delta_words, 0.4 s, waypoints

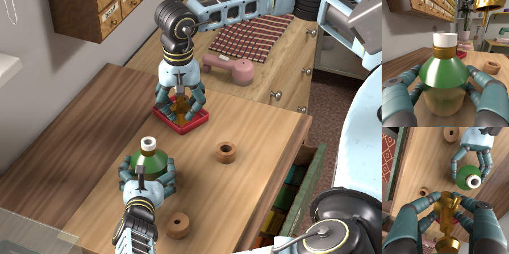R -38 867 1042, 1 100 -1, -100 1 -5, 17, tips 20 -15 129, 19 18 130, -19 19 131, -19 -18 130. L -110 1001 1001, 9 16 98, 100 0 -9, 76, tips 19 44 131, 19 -48 131, -19 -47 131, -19 45 131. Camera 1073, -1 66 75, 100 2 0

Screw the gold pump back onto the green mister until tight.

R left 72 up 11 near 36 ccw 4 tipleft 1 close 15t498528484i500458471m500455469r500542470 L right 0 tipaway 0 close 14t500464493i500556484m500553484r500448484
